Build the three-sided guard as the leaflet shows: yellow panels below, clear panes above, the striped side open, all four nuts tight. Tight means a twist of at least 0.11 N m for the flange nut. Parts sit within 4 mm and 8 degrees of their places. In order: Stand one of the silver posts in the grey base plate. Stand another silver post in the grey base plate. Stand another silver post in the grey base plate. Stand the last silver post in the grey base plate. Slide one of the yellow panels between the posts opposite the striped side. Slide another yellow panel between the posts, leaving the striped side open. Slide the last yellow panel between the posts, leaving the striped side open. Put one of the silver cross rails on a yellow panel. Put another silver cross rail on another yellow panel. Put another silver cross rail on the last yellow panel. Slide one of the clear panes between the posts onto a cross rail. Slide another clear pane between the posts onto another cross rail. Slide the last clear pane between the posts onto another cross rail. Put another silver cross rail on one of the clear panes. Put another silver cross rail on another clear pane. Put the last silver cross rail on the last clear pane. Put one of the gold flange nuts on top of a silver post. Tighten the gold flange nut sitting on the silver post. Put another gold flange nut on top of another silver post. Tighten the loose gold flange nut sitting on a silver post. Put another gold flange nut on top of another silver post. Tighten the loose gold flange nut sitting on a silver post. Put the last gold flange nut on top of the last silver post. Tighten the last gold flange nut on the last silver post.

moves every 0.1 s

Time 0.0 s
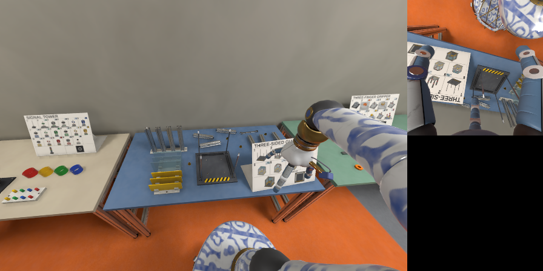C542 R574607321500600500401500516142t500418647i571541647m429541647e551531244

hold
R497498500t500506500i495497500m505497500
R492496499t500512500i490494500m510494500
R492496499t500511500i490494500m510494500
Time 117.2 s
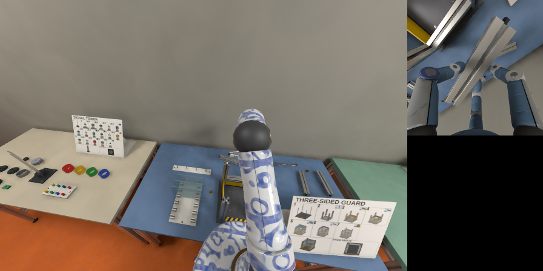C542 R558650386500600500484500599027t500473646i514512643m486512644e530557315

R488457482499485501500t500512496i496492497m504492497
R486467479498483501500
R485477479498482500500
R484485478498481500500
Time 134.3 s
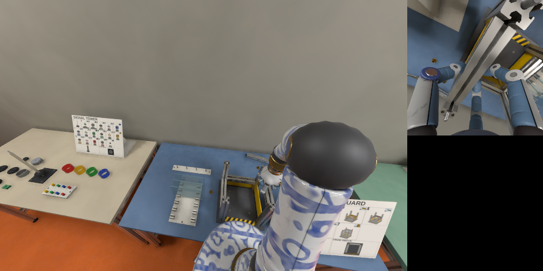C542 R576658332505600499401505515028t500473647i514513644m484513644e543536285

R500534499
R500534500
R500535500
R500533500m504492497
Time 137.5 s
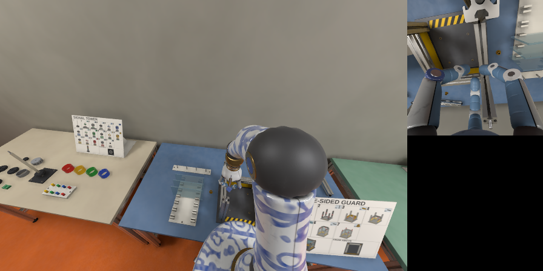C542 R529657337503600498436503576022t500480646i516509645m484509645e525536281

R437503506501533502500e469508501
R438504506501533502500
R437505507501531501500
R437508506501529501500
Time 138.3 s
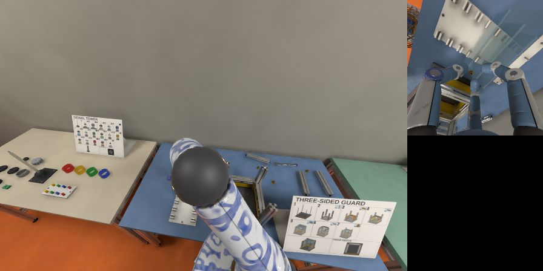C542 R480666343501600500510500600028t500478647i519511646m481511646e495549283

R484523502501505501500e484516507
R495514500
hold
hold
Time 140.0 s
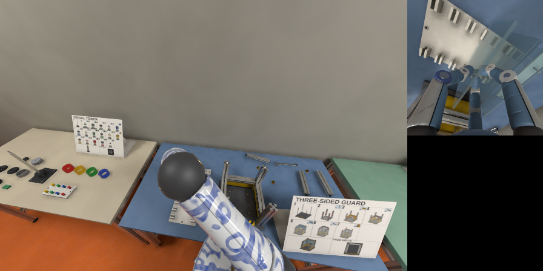C542 R476683343501600501515499599009t500489647i511507647m489507647e488559289

Ri500499500m505497500
Rm505496499
Rm506496499
Rt500504498i496498498m504497497
Rt500509496i490494495m509494494
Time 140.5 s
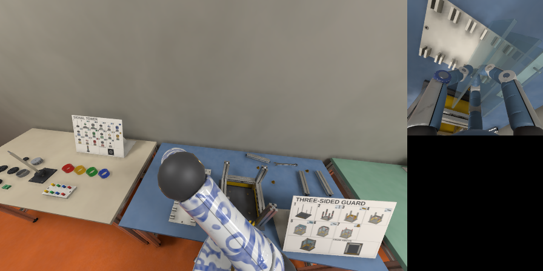C542 R476683343501600501515499599006t500487647i511506647m493505648e488559289

R500499500t500514493i485491491m514491490
R500492500t500515492i485491491m515489489
R500484500i487491491
R500481500i488491492
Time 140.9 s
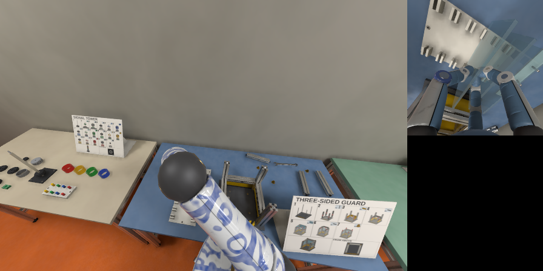C542 R476679343501600501515499599001t500489647i507505645m494505646e489557288

R501482500
R501488500
hold
R500499500
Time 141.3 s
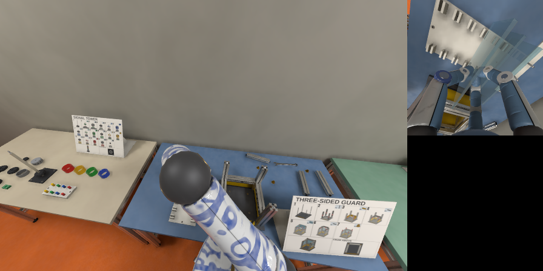C542 R476675343501600501515499599001t500489647i507505645m495505646e490555286

hold
R500497500
R500486500m513488490
R501473500
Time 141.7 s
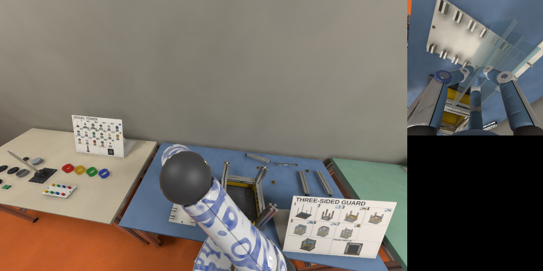C542 R476672343501600501515499599001t500489647i507505645m495505646e491554285

R503459500
R506450501499500500500i487491491m514490490
R512447503499500501500e522479484
R519449505
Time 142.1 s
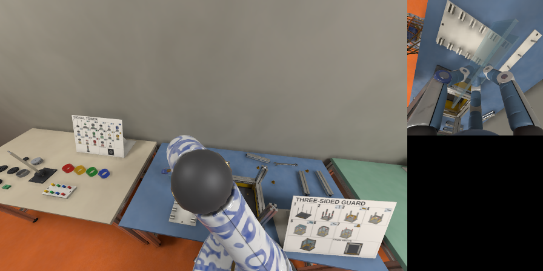C542 R478653344499600501515499599001t500489647i506505645m495505646e500545278

R526452506
R533456507499500500500
R539463509498500501500
R543469510
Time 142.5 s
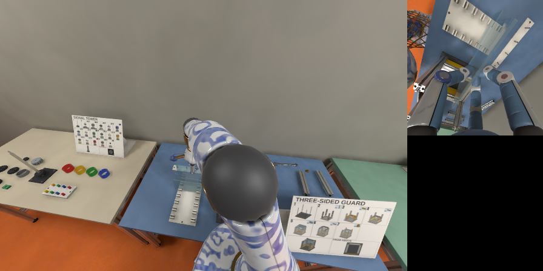C542 R491635347498600500515501599001t500489647i506505645m495505646e512538275

R548475511499500501500
R551480511
R552483512499500501500
R552485512
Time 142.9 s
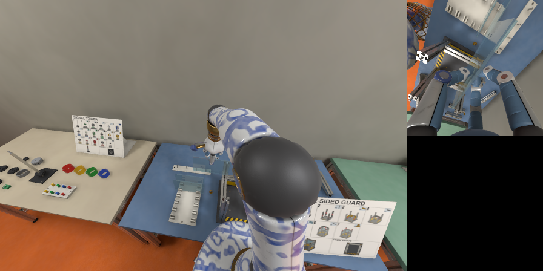C542 R512625351496600499515502599001t500489647i506505645m495505646e522535276

R553487512499500500500e508501508
R552487511499500500500
R552487512
R552487512500500500500
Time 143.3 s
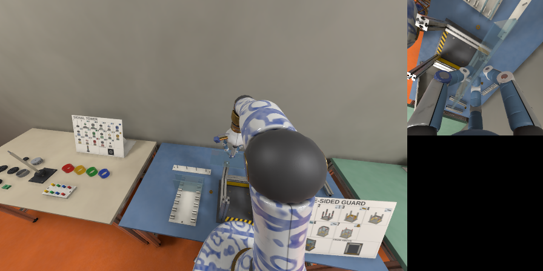C542 R535620356495600497515503599001t500489647i506505645m495505646e525535280

R552488512500500501500
R549491511
R538498508
R523505505
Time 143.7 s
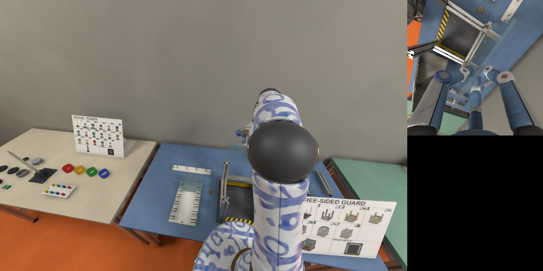C542 R554617360493600497515504599001t500489647i506505645m495505646e529538288

R511505503
R504503501
hold
hold
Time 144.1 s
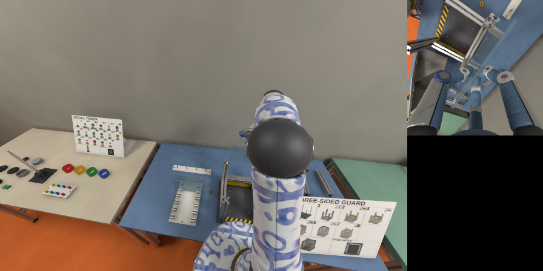C542 R558618361494600497515504599001t500489647i506505645m495505646e529539290

R500499500
hold
R500499500499500500500
R500500499
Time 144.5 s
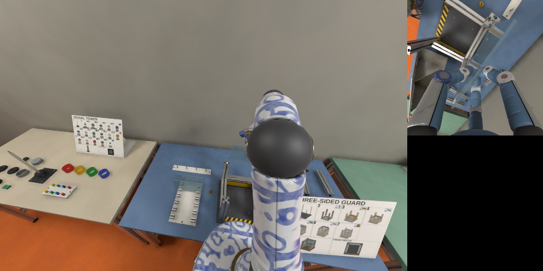C542 R558618361494600497515504599001t500489647i506505645m495505646e529539290

R500502498
R500504498
R500507499
R500509500
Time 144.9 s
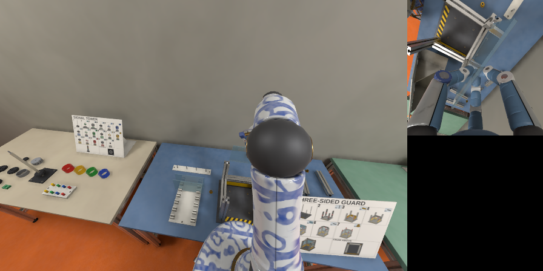C542 R557620360494600496515505599001t500489647i506505645m495505646e529539290

R501510500
R501508500e495502504
R501507500e496502503
R501504500
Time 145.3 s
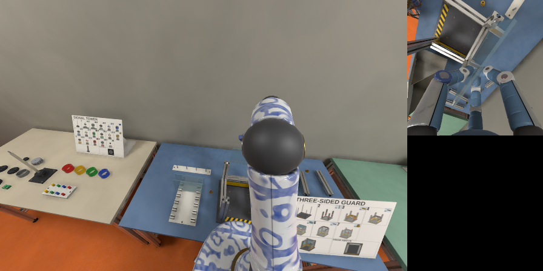C542 R558624360494600496515505599001t500489647i506505645m495505646e528540292

R502503499
R501504500500501499500
R498507500500501497500
R495508501500500496500
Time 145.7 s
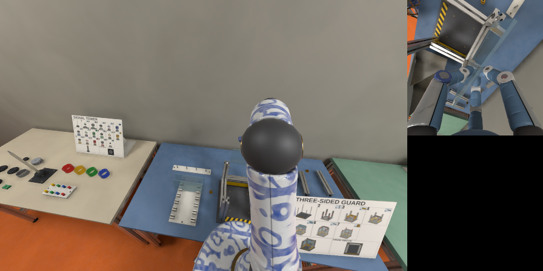C542 R558626360496600496516505599001t500489647i506505645m495505646e527540292

R494508501500500495500
R496506500
hold
hold
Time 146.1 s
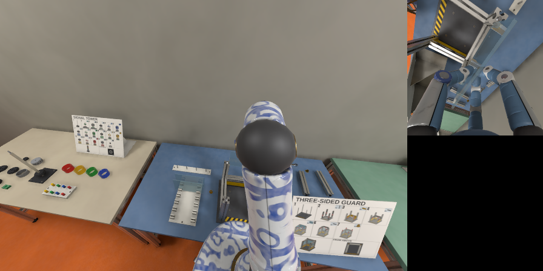C542 R557629361500600496516504599001t500489647i506505645m495505646e525541292

hold
R500510501499500500500
R500521501498500500500
R500530502
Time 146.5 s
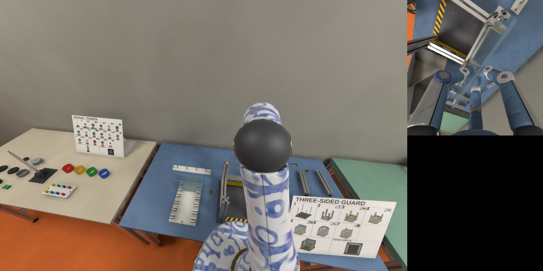C542 R556633361500600495516505599001t500489647i506505645m495505646e525542295

R501535501499500500500
R501537500
R500536500
R500532500e494512514
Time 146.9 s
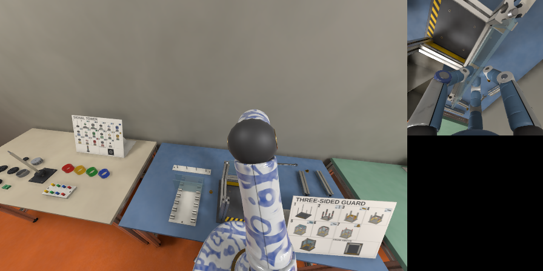C542 R557649361500600493516507599001t500489647i506505645m495505646e523547302

R500526500e494511512
R500519500e497507509
R500513500e500504506
R500510500
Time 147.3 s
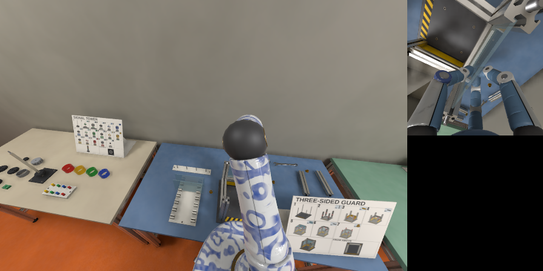C542 R557658361500600493516507599001t500489647i506505645m495505646e522551306

R500508500
R500504500
hold
R500501500
hold
Rt500511495i490494494m510491493
R500500500t500504498i497498498m504497498
Rt500499500i501500500m499500500
R500500500t500499500i501501500m499501500
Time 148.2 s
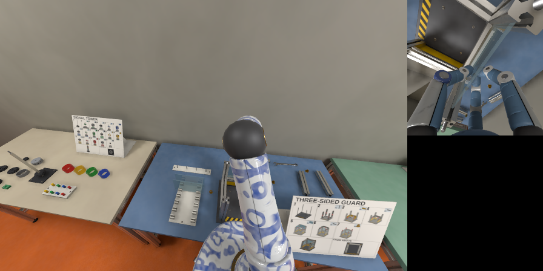C542 R557660361500600494516506599003t500488647i507506645m494506646e522551307

R500498500t500499500i501501500m498501500
R500488500t500498500i502501500m498501500
R498476498t500499499
R489465491t500493499i507503500m492504500
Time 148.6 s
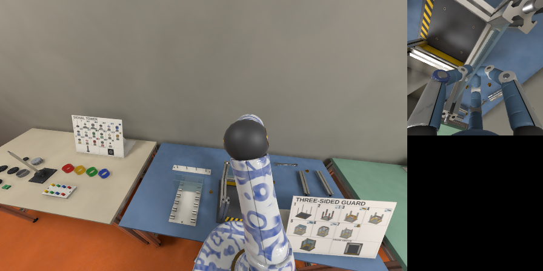C542 R556655361500600494516506599007t500486647i509507645m492507646e522549304

R478463483t500492499i509504501m490504500
R464477473501500499500m491504500
R453496465t500497500i505502501
R447509465500500500500e490488466
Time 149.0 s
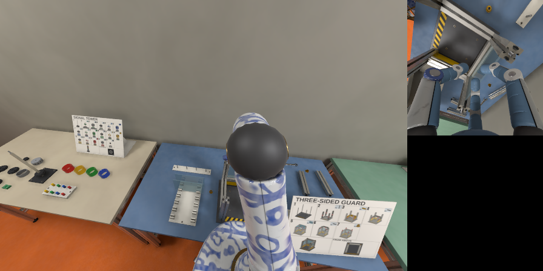C542 R542646351501600496516504599025t500478646i517510646m483511646e520540288

R445515469500500501500i502501500m498500500e488493474
R443518478501500501500
R440518486
R438518498501499500500
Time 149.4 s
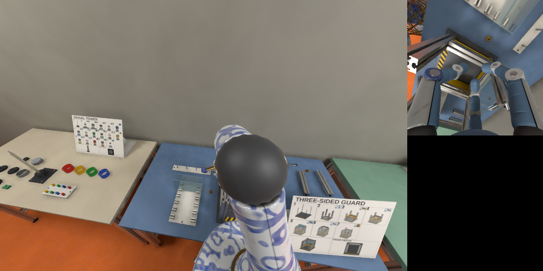C542 R518653341501600497516503599028t500478646i519511646m481511646e514539280

R438517508
R440517516501500501500e464522510
R442518521502500501500e464526513
R445522522e466528515
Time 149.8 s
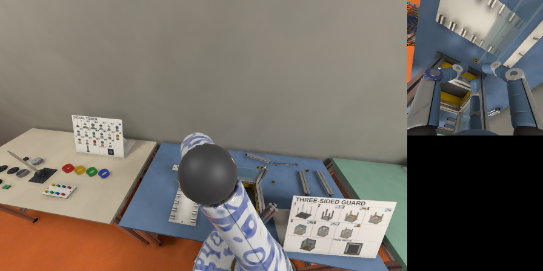C542 R493660347502600499515501599028t500478646i519511646m481511646e499547283

R452525520e471529516
R467525515501500502500e479524514
R483521509
R493513504
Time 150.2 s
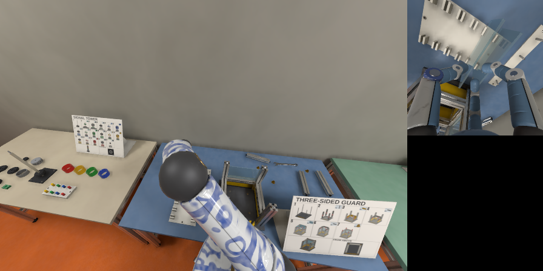C542 R478671352501600499515500599028t500478646i519511646m481511646e489558289

R498505502501500501500
hold
hold
R501506500501500500500
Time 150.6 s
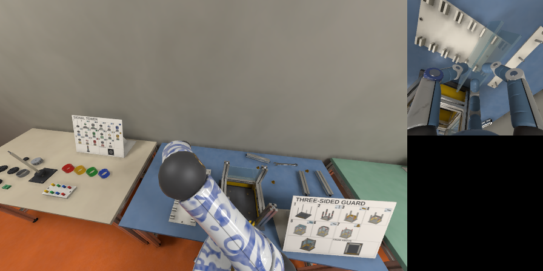C542 R477672353501600500515500599028t500478646i519511646m481511646e488559289

R501513500t500503500i498499500m502499500
R501518500501500500500t500505500i496498500m504498500
R501519500
R501517500t500505500i496498500m504498500
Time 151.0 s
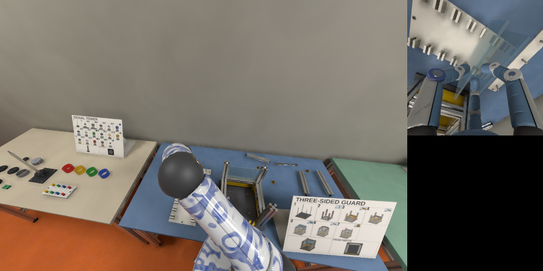C542 R477679353501600501515498599021t500482646i516510646m484509646e487562292

R500514500t500505500i496497500m504498500
R500507500t500505500m504498500
Rt500505500i496497500m504498500
Rt500505500i496498500m504498500
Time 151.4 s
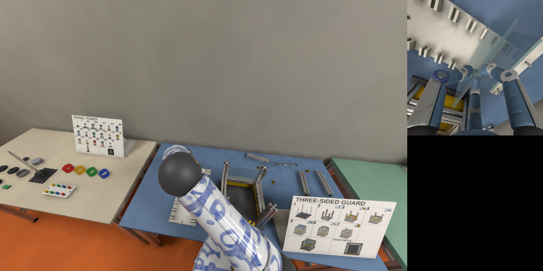C542 R478682353501600502515498599011t500487647i513507647m488507646e486564293

R500500500t500501500i496498500m504498500
Rt500499500i500500499m504497500
Ri501500499m505496499
Rm505496500
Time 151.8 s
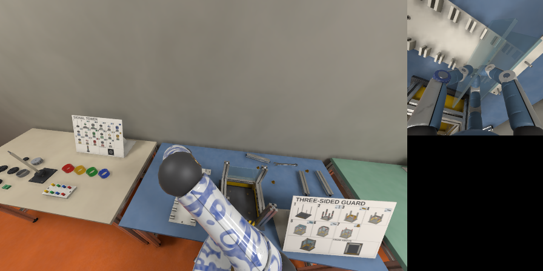C542 R477682353501600502515498599008t500487647i511507646m491506647e486564293

Rm505496499
Rt500504498i498498499m503497498
R500499500t500509496i491495496m509494494
R500492500t500514493i486492492m514491489
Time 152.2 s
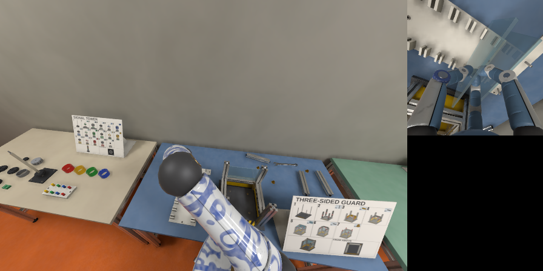C542 R478682353501600502515498599003t500488647i508506645m494505647e486563293

R500485500t500514493i486492492m515490489
R500481500t500514493i488492492
R501481500
R501488500
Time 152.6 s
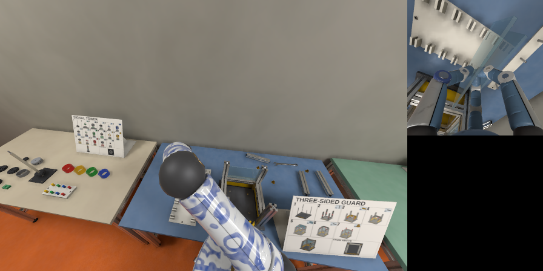C542 R478675353501600502515498599001t500489646i507505644m495505646e488560291

R500495500
hold
hold
R501487500500499500500
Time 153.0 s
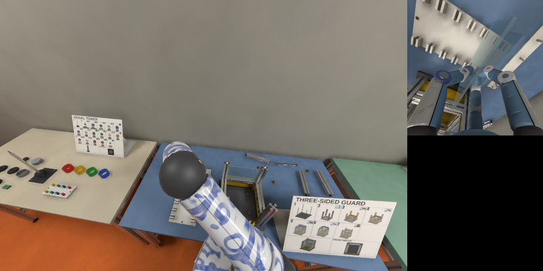C542 R478674353501600502515498599001t500489646i507505644m495505646e488559290

R502474500500497501500
R505461498500495501500
R508453498499492500500e517478484
R512449497499488500500e521477483
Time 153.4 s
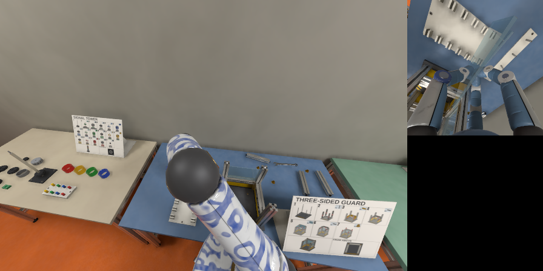C542 R480657353500600501505499600001t500489646i507505644m495505646e494551285

R516450496499484501500
R522452494499480501500
R527455494498476500500
R529460494498472500500m513489490
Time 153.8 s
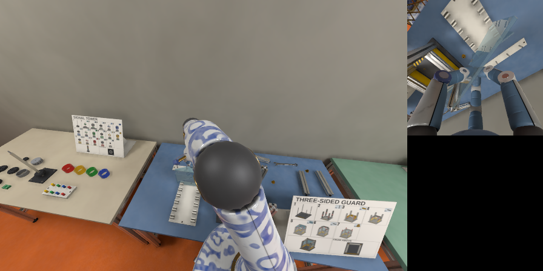C542 R489637350498600500474500597001t500489646i507505644m495505646e508541279

R531466494498470500500
R531472493498469500500
R531475492497469500500
R531478493497469500500
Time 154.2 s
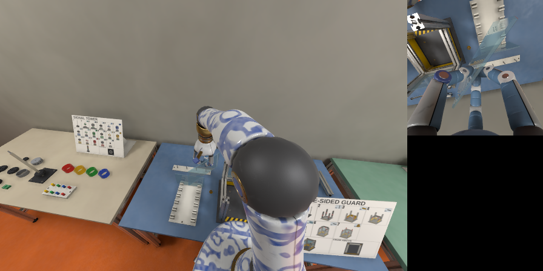C542 R502626347498600496435502576001t500489646i507505644m495505646e520535275

R531479493498470500500
R533479492498470499500
R534479492498470499500
R537482492498470499500
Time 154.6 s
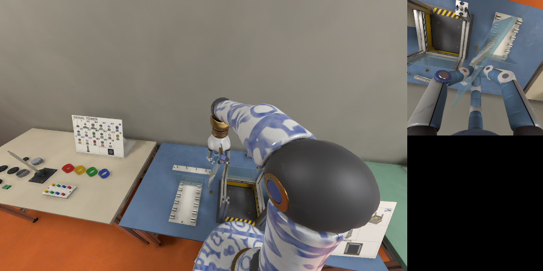C542 R517617344500600493409503541001t500489646i507505644m495505646e530532271

R538486491498471499500
R529498493498480499500
R517509496499489499500
R507509499499495499500
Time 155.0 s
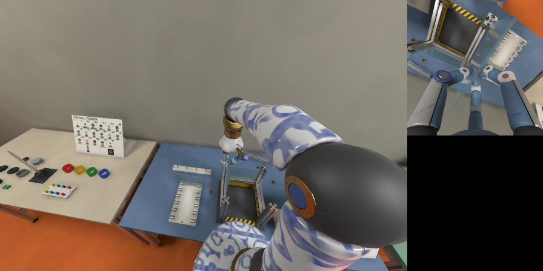C542 R527618341503600492401504516001t500489646i507505644m495505646e535531268

R503504499
hold
hold
hold
R500501500
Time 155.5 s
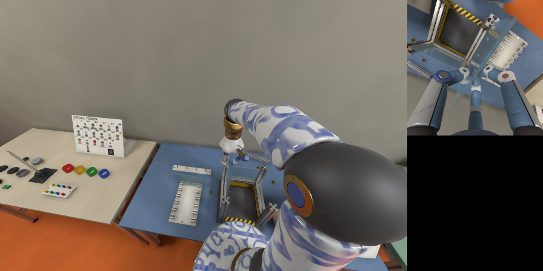C542 R528618341503600491401505516001t500489646i507505644m495505646e534531269

R501502501501500500500i489492493m513488490
R501505501
R501508500
R500509499
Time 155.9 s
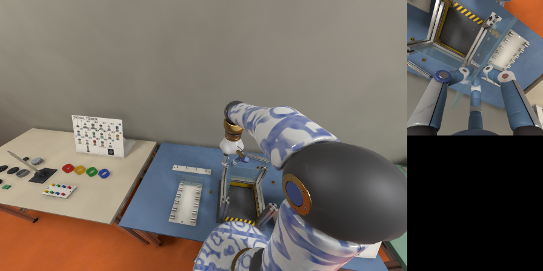C542 R528620341503600492401505516001t500489647i507505644m495505646e534532269

R500509500
R500508501
R500507501
R500505501
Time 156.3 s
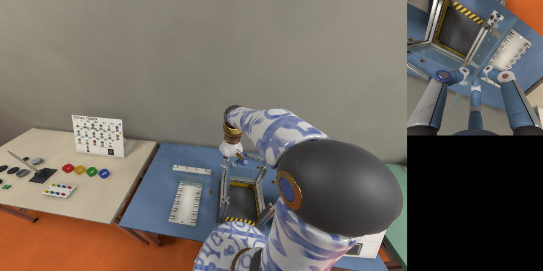C542 R528624341504600492401505516001t500489647i507505644m495505646e533532271

R501503502
R500504501501500500500
R500506498502500499500
R500508495504500499500
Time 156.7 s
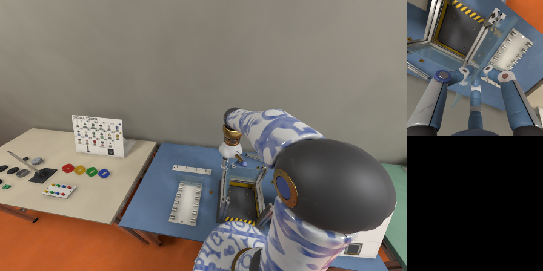C542 R528626341504600493401505516001t500489647i507505644m495505646e533532271

R499509494505500499500
R499505496
hold
hold
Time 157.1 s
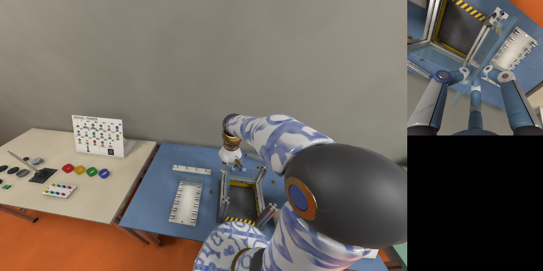C542 R528629340505600498401505516001t500489647i507505644m495505646e534531268

Rt500514492i490493493m512488490
R500501500
R500510500
R499521500500500499500
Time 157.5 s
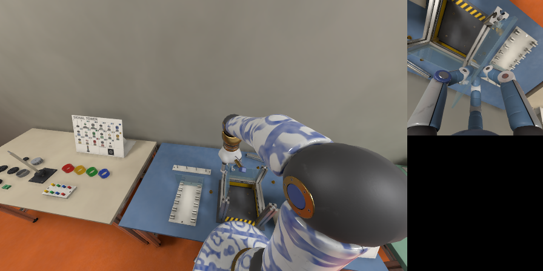C542 R528631340505600498401505516001t500489646i507505644m495505646e534532269

R499529500e483504512
R498534500500499499500
R499536500
R500536500
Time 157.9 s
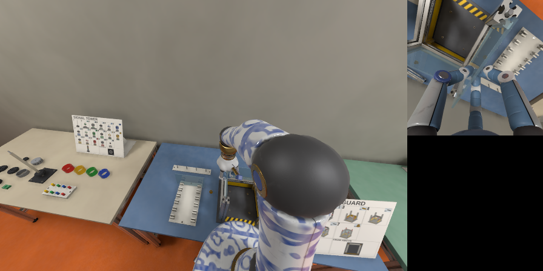C542 R527645340507600497401507515001t500489646i507505644m495505646e526534276

R500531500
R500525500t500513493i489493492m514490489
R501518499
R500513500
